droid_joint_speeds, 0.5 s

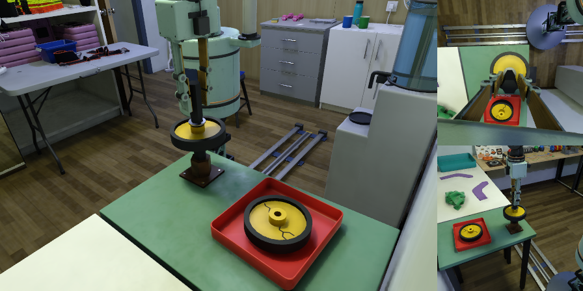R joints -40 30 132 1 18 -40, 456 355 250, 0 0 -100, -98 18 0, 46. Torso joints 256. Camera 979 869 553, -65 -55 -53, -62 78 -5

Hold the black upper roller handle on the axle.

[0.00, 0.00, 0.00, 0.00, 0.01, -1.54, 0.74, 0.000]
